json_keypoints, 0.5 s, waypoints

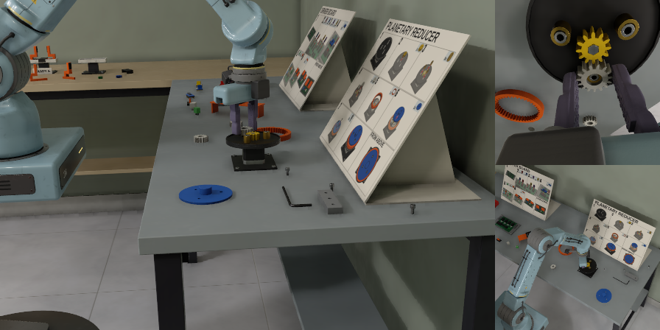R 571 -87 71, 1 0 -100, -81 -59 -1, 32. Camera 469 -1267 349, 8 95 -29, 100 -9 -2
{"arm": {"points": [570.2, -86.8, 191.2, 592.2, -71.4, 71.4, 550.2, -102.3, 71.0]}}

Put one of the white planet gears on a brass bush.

{"arm": {"points": [570.1, -86.8, 186.1, 579.6, -80.7, 66.2, 562.9, -93.0, 66.0]}}
